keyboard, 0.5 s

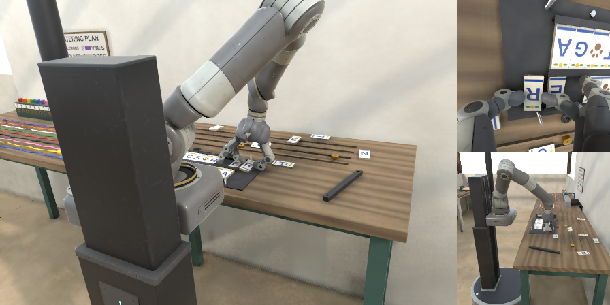R 35 507 1107, -18 98 9, -86 -20 46, 27, tips 0 -27 158, 30 95 176, 0 23 160, -30 94 176. Base. Camera 1382, -2 38 92, 100 6 0

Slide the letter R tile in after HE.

> a5 w2 z5 thumb 0 -7 1 middle 0 9 3
